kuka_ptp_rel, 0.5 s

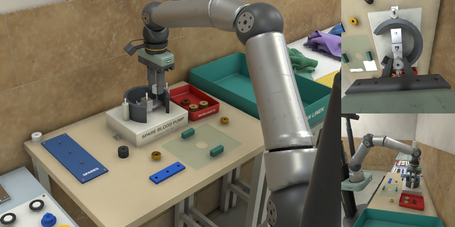R joints 33 41 34 72 -23 74 -90, 635 -139 119, 0 0 -100, 100 1 0, 28. Torso joints 414. Camera -239 576 710, 64 -57 -52, -66 -75 1

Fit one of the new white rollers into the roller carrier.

PTP_REL {A1 0.03, A2 0.34, A3 -0.26, A4 1.39, A5 -0.23, A6 -1.68, A7 0.36}
GRIP(0.0)
